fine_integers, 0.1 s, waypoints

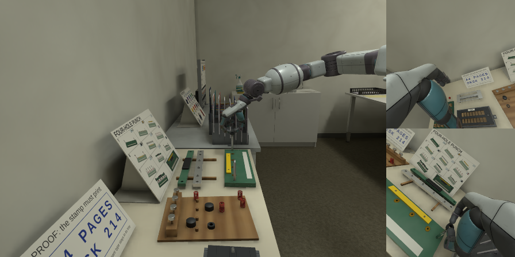R 589 -646 119, 1 0 -100, 100 -2 1, 5, tips 24 38 134, 27 73 136, 8 55 83. L 725 149 590, 0 0 -100, -99 -12 0, 119, tips 22 14 152, 30 -130 154, 6 -130 154. Camera 868 541 479, -7 -96 -26, -100 8 -4
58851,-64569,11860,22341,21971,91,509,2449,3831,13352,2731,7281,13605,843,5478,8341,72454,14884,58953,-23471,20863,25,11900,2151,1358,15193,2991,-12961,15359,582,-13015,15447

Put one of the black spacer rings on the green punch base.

58852,-64569,11260,22349,21972,88,0,2504,4174,13228,2722,7040,13481,842,5417,8412,72470,14919,58960,-23473,20862,26,11900,2151,1358,15193,2991,-12961,15359,581,-13015,15447
